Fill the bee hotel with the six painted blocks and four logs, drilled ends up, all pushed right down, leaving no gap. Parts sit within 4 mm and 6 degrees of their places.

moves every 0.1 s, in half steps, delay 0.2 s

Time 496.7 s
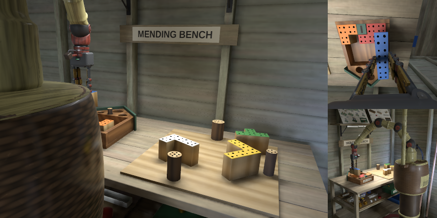C515 R410555514499600501406499533038e419416433

hold
R501500498502500501500
R502506501
R503512499
R503512499
R501514496
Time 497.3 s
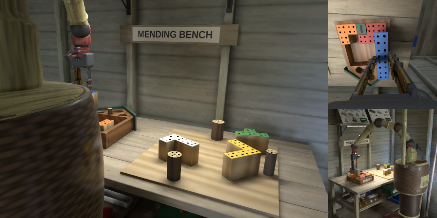C515 R410556514499600501406498533038e419418434

R501514496
R500518496
R501520496
R501522498
R501524498
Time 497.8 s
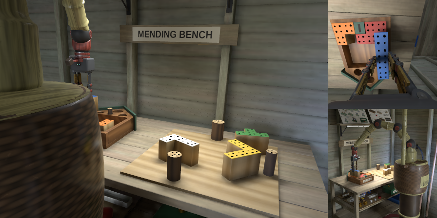C515 R410562514499600501406498533038e419421436

R501530496
R502536494
R502540494
R501536498502500501500
R499526497
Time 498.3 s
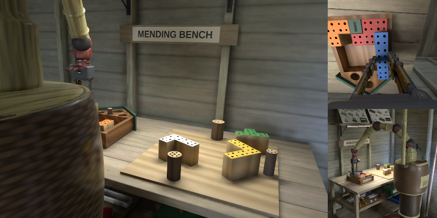C515 R411572514499600501406498533038e419428439

R501514498
R501504496
hold
hold
R501498496500500500510
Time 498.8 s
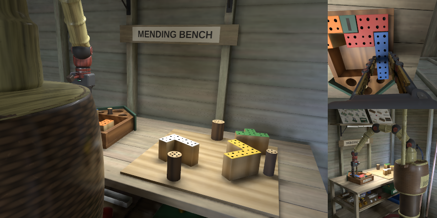C515 R410577514498600502406498533038e419431441

R501498496500500500509
hold
hold
hold
hold
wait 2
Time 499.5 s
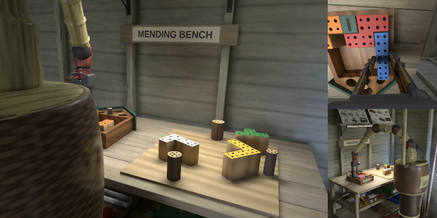C515 R411578514498600501406498533047e419432441

R500488496
R500474496
R503452497
R509432493500502500500
R525432484500504500506
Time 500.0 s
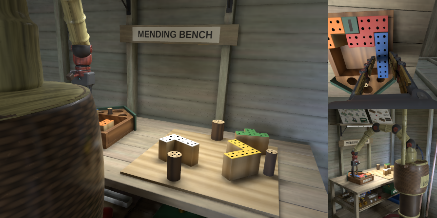C515 R411573514498600501406498533047e419428439

R549452465500508500500
R574476449500514500500
R594490435498516499500
R605498428497518501500
R608498427500518500500
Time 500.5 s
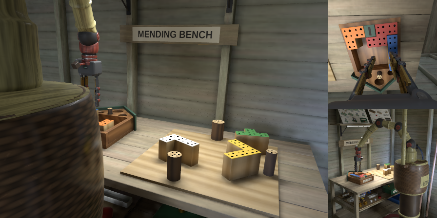C515 R426563504499600502409498542049e427416432

R609496425498518499500
R609496425498520499500
R608496427499520497500
R609498425499518497500
R608498427499518497500
